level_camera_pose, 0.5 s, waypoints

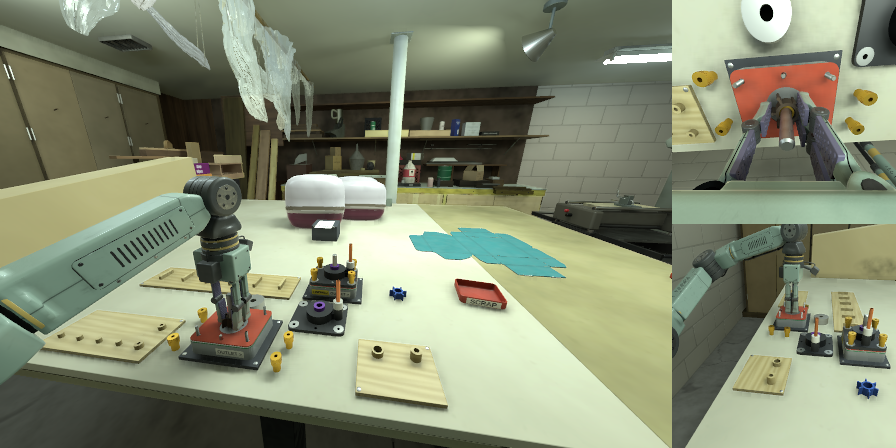R -215 308 392, 0 100 0, 98 0 -22, 32. Base. Camera 371, 0 28 96, 100 0 0
R446577348500600500598500478032 B500500500

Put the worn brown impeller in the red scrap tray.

R446576348508600498597491478024
